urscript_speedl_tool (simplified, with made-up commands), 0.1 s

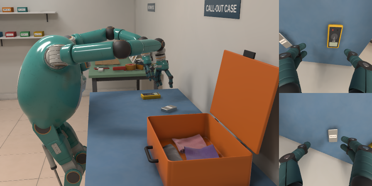R 145 437 1734, 18 98 2, -61 9 79, 81, tips 0 -50 146, 12 49 147, -12 49 147. L 64 455 2024, 17 98 2, -22 2 98, 102, tips 0 60 146, 12 -59 147, -12 -59 147. Base. Camera 1419, 0 27 96, 100 1 0

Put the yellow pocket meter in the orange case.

right: speedl(in_tool([0.000, 0.000, 0.000, 0.00, 0.00, 0.00]), a=5)
right: rq_move(89)
right: set_thumb([0.000, 0.000, 0.000])
right: set_index([0.000, 0.000, 0.000])
right: set_middle([0.000, 0.000, 0.000])
left: speedl(in_tool([0.000, 0.000, 0.000, 0.00, 0.00, 0.00]), a=5)
left: rq_move(50)
left: set_thumb([0.000, 0.000, 0.000])
left: set_index([0.000, 0.000, 0.000])
left: set_middle([0.000, 0.000, 0.000])
set_base([0.000, 0.067, 0.00])
